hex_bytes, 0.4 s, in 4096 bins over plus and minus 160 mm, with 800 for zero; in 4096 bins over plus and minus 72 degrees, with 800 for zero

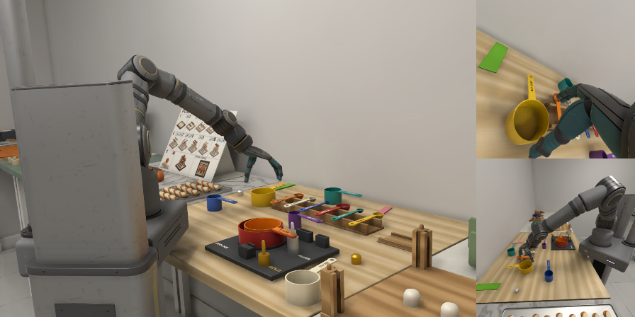R 56 356 1501, 2 100 2, 100 -2 5, 81, tips 12 -12 102, 18 91 103, 3 92 104. Base. Camera 444, -1 19 98, 100 6 0

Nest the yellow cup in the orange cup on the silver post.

8A17F98A78077E1977000800800800800800800800800800800800800
